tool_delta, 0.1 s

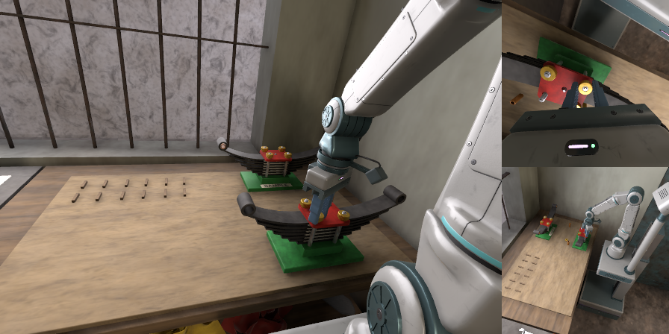R 188 316 437, 0 100 0, -73 0 -68, 26. Base. Camera 462, 5 44 90, 99 -11 0

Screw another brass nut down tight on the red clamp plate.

R499499500500500464510 B500500500
